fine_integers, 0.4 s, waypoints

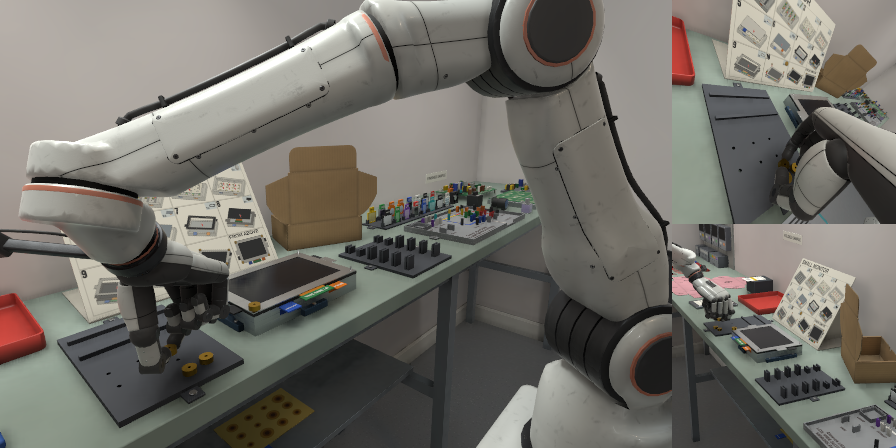R 505 335 33, 2 -2 -100, 64 -77 3, 4, tips 25 47 154, 25 83 156, 9 61 96, -14 57 87, -30 57 78. Base. Camera 11 531 339, 66 -70 -25, -73 -68 -2
50541,33485,3280,29294,10529,182,363,2490,4735,15396,2548,8321,15620,920,6135,9646,-1375,5740,8661,-2986,5744,7819,0,0,0

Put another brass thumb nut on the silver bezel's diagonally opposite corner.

54434,24923,5532,26746,15959,273,39,2534,5020,15306,2599,7937,15507,922,6276,9106,-1465,5903,8220,-3037,5813,7420,-5,2,3
